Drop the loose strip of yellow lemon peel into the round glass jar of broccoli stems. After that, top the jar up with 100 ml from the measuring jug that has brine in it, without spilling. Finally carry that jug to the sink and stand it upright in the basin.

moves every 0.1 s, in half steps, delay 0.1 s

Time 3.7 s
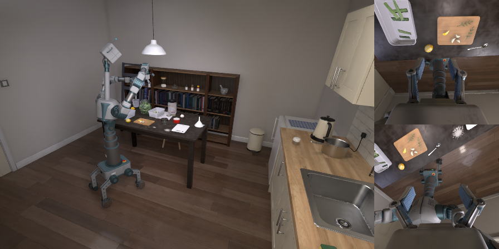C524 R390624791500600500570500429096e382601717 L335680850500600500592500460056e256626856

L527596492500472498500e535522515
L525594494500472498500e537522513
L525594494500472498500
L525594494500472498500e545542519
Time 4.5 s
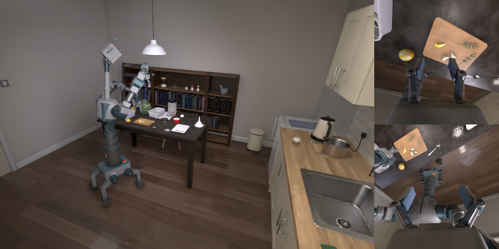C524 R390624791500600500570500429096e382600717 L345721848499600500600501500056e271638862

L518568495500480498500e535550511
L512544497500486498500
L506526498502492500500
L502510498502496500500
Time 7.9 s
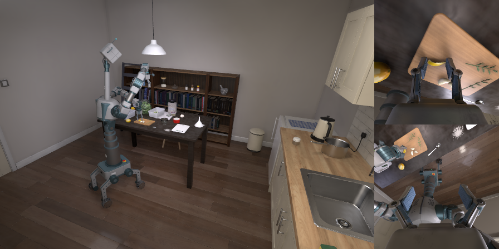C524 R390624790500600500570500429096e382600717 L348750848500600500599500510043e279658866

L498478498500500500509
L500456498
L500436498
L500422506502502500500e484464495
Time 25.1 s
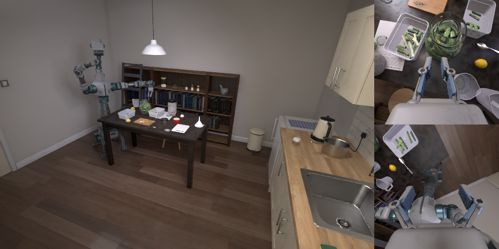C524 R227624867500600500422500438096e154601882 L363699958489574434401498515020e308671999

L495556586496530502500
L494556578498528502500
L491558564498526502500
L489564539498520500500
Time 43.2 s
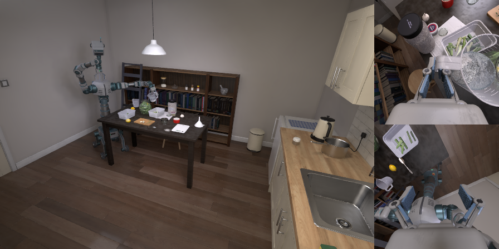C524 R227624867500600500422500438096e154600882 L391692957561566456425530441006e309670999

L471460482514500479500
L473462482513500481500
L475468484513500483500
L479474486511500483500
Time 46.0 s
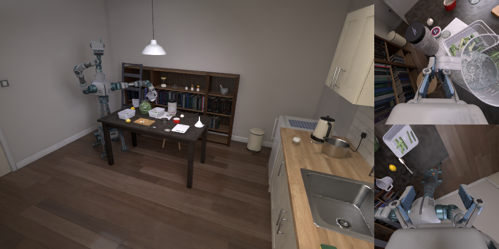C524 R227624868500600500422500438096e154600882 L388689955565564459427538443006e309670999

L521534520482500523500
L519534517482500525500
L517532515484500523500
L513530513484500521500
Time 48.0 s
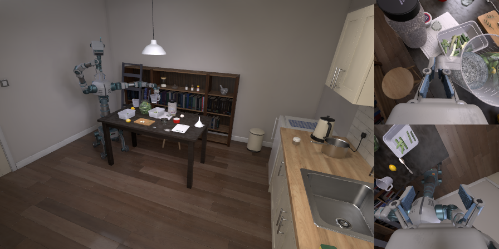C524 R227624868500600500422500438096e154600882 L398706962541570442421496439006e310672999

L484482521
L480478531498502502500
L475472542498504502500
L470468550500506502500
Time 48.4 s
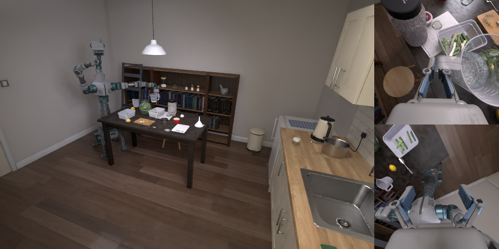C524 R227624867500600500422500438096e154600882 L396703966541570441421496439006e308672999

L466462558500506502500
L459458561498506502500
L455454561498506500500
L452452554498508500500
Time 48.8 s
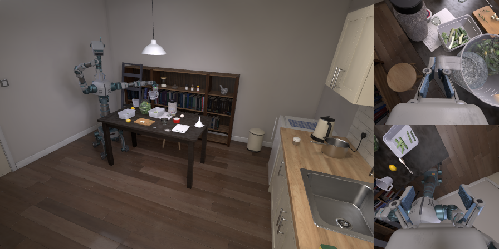C524 R227624868500600500422500438096e154600882 L389697978538570440418495443006e301673999

L448450548500510502500
L447448542500512502500
L447450532498512502500e483510519
L452454524498510502500
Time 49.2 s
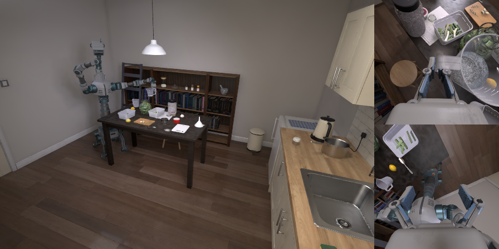C524 R227624868500600500422500438096e154600882 L379687989534570437414496449006e294673999

L458460519500510502500
L467466514500508502500
L475474508498506502500
L484482505
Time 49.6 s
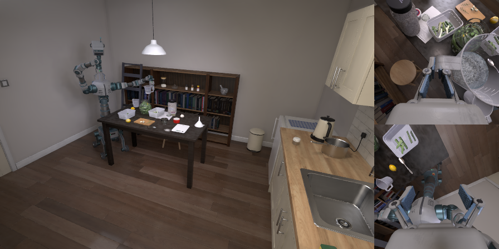C524 R227624868500600500422500438096e154600882 L371679994529570435411496455006e291675999

L490488501
hold
hold
hold
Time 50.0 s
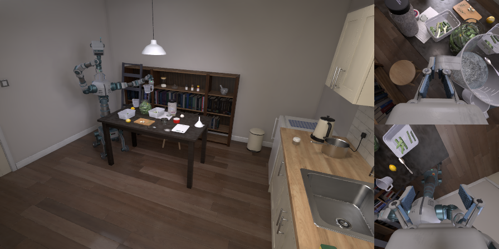C524 R227624868500600500422500438096e154600882 L369678994528570434410495456006e290675999

hold
hold
hold
B500498501
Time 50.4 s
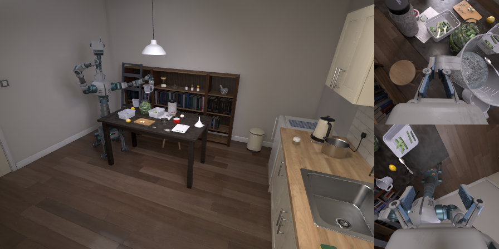C524 R227624868500600500422500438096e154600882 L369678994528570434410495456006e290675999

B499492502
B499485504
B498477506
B498470507
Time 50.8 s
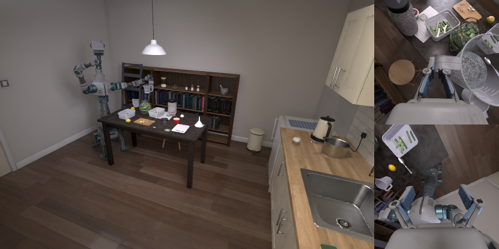C524 R226624867499600500422499437096e152600880 L368679994528570434410495456006e287675999

L488488495500500500500 B497464509
B497458511
B496453512
B496448513
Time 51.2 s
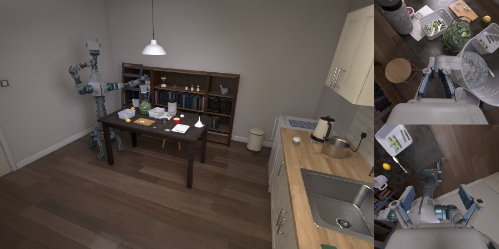C524 R215624859500600500424500435096e141600870 L354678990531570435412496453006e272675999

B496444514
B496440516
B496436516
B495432517
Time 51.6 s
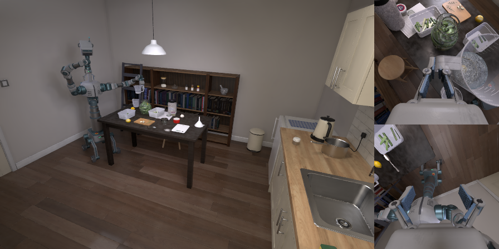C524 R200624846500600500427500432096e126600855 L333678983533570437414496450006e249675999

B495430518
B495428519
B496428518
B495428518
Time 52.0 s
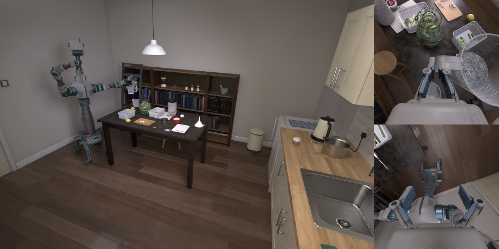C524 R180624827500600500431500428096e103600829 L304678972537570439417496444006e213675999

B495428518
B495429518
B496430518
B496433518
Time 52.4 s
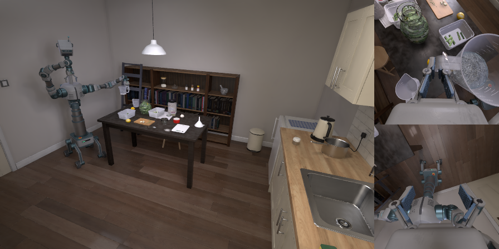C524 R165624811500600500435500424096e091600812 L282678962540570441420496441006e192675999

B496436516
B495440515
B496444514
B496449513
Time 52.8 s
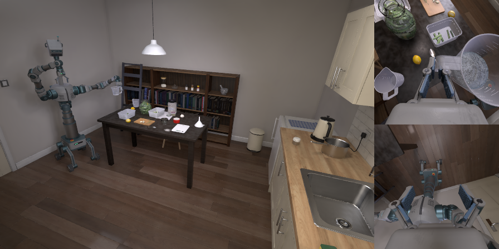C524 R150624794500600500438500421096e076600792 L259678950543570443423496437006e167675999

B497454512
B497460510
B497466509
B498472507
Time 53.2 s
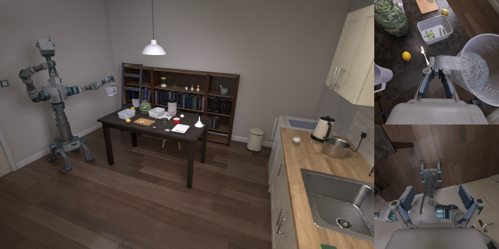C524 R139624780500600500442500419096e065600774 L242678940545570445425496434006e146675986

B499479505
B499486504
B499493502
B501498500
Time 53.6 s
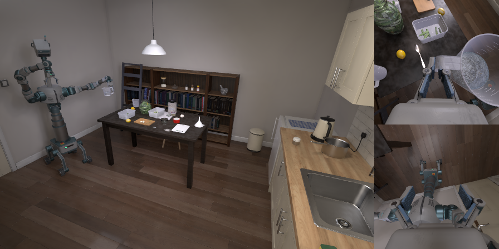C524 R135624774500600500443500418096e062600769 L235678936546570446426496432006e140675982

B505500499
B509499499
B514498499
B518497499
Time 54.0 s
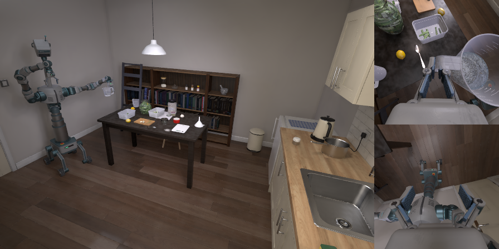C524 R137623775500600500443500418096e063600768 L238678936546570445426495433006e142675981

B523496498
B527495497
B532495497
B536495497
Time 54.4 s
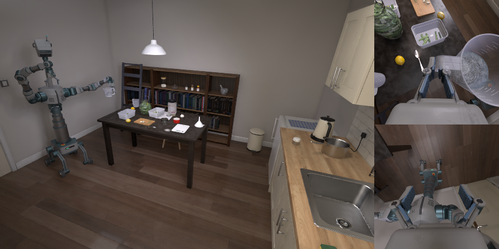C524 R143624767500600500442500418096e069600760 L245678928546570445426496433006e149675974

B540495496
B543494496
B547493496
B550492495
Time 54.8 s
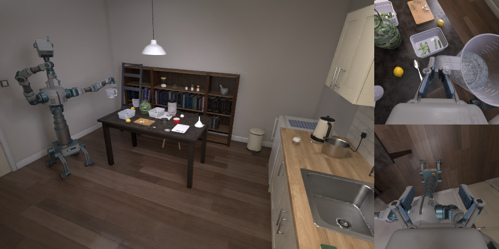C524 R155624754500600500441500419096e081600749 L258678914545570444425496434006e163675961

B554492494
B557491494
B560491494
B562490494
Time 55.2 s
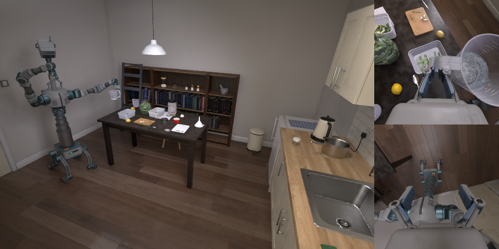C524 R170624737500600500440500420096e096600732 L276678895544570444424496435006e182675943

B565490494
B567490494
B569490494
B570489493
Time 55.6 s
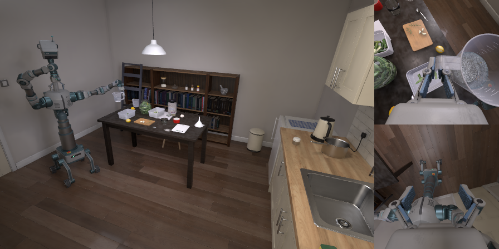C524 R188624715500600500438500421096e114600712 L297678871543570443423496437006e204675922

B572489493
B574489493
B574488493
B574488493
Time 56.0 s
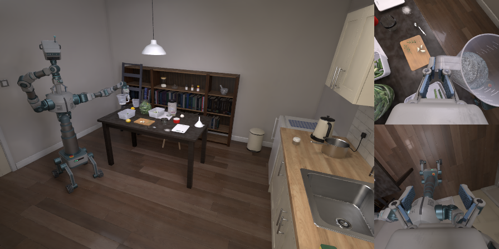C524 R208624691500600500437500422096e134600690 L320678845542570442422496438006e228675897

B575488493
B575488493
B575488493
B574489493
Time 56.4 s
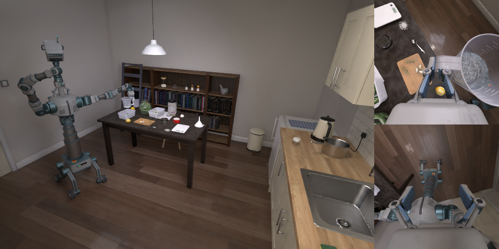C524 R228624665500600500435500424096e154600665 L343678817541570441420496440006e252675871

B573489493
B572489493
B570489493
B568490493
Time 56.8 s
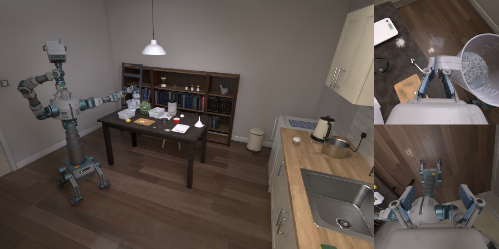C524 R250624637500600500433500425096e177600636 L369678785539570440419496442006e282675838

B566490493
B564490494
B562490494
B559491494
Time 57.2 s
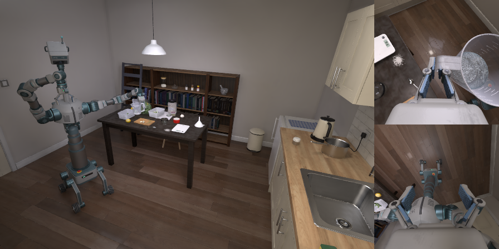C524 R264624616500600500432500427096e190600619 L386678763538570440418496443006e297675820

B555491495
B552492495
B550492495
B546493496
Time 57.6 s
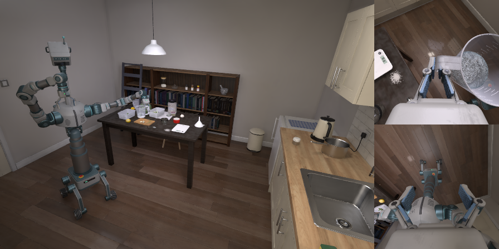C524 R278624596500600500431500428096e204600600 L402678740537570439417496445006e314675800

B542494496
B539495496
B535495497
B530495497
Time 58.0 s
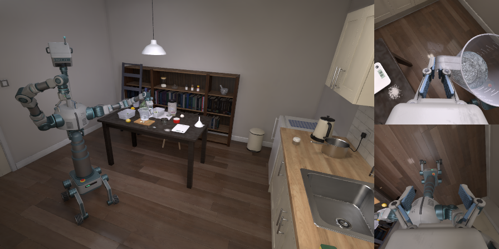C524 R289624580500600500430500429096e215600586 L415678723536570439416496446006e328675783

B525496497
B521497498
B517497499
B513498499
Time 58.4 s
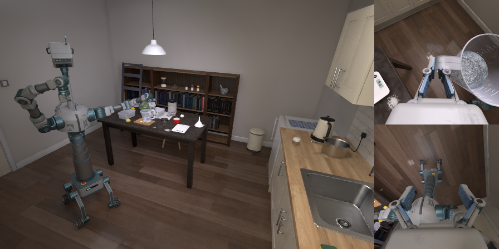C524 R295624570500600500429500429096e221600576 L422678712536570438416496446006e335675773

B508499499
hold
B502500500
B504502499
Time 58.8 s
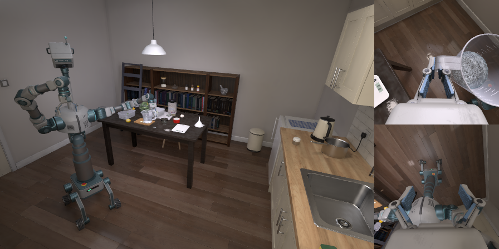C524 R297624567500600500429500429096e223600573 L425678708536570438416496446006e338675770

B508504499
B511505498
B515506497
B518508497
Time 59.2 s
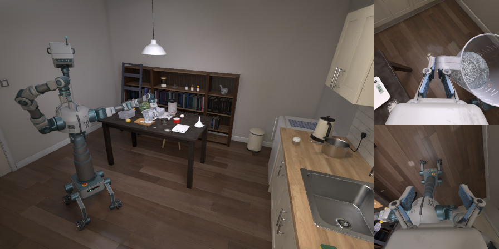C524 R300624566500600500429500430096e226600572 L427678707536570438415496447006e341675768

B521509497
B524510496
B527512495
B531514495
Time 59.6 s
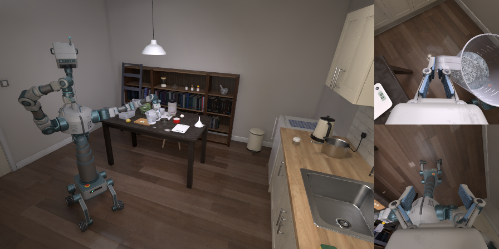C524 R308624562500600500428500430096e234600569 L437678702535570438415496448006e352675764

B534515494
B537516494
B539517493
B542518493
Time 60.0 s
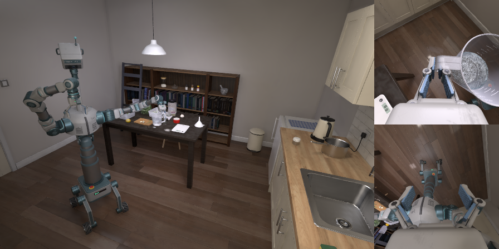C524 R321624555500600500427500432096e247600563 L452678692534570437414496449006e368675756

B545519492
B547520492
B550521492
B552522491
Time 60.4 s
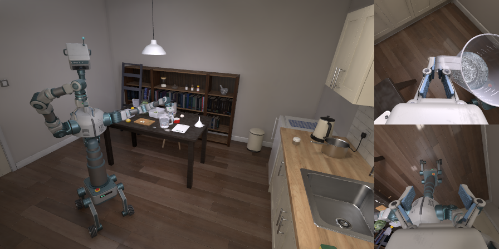C524 R340624544500600500425500433096e269600553 L475678678532570436413496451006e396675742

B554523491
B557525490
B559525490
B561526490
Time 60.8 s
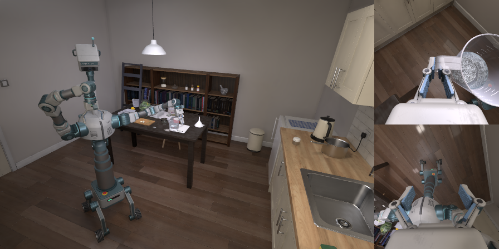C524 R360624532500600500423500436096e291600543 L500678662530570435411496454006e423675728

B562526490
B563527489
B565528488
B566528489
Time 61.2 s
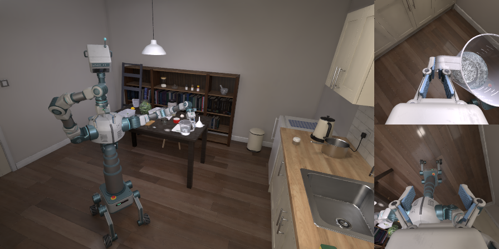C524 R381624519500600500422500438096e308600533 L524678645528570434410496456006e445675716

B568529489
B568529488
B569529488
B570530488
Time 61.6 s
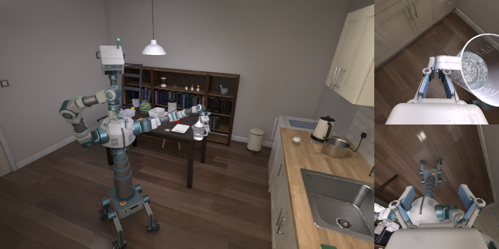C524 R405624502500600500420500441096e333600519 L552678623526570433409496460006e476675697

B570530488
B570530488
B571530488
B571530488
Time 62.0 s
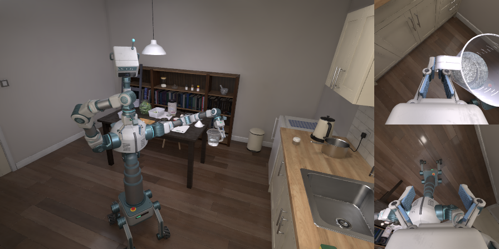C524 R430624484500600500417500444096e358600504 L581678600524570433407496463006e508675676

B570530488
B570530488
B569529488
B568529489
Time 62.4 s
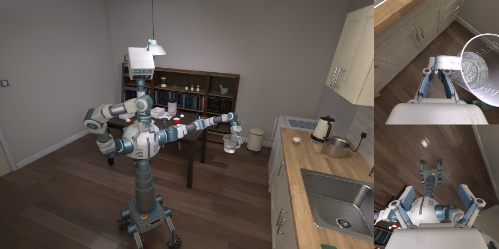C524 R454624465500600500415500447096e383600487 L610678575521570432406496466006e539675654

B567529489
B567528489
B565528489
B564527489
